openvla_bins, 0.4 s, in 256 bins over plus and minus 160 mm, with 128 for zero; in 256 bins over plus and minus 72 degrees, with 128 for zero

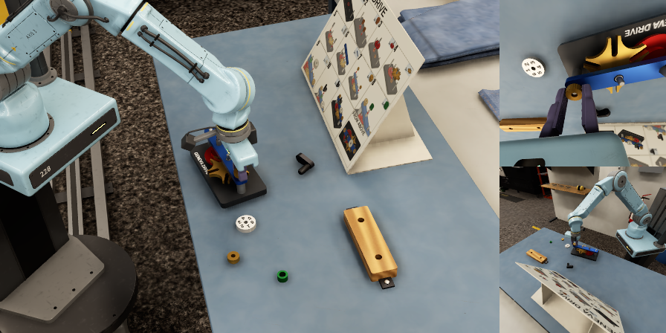R -24 1 1497, 8 75 66, -36 -60 72, 22. Camera 1064, -7 -75 -66

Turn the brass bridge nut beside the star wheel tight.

136 129 126 134 191 184 0
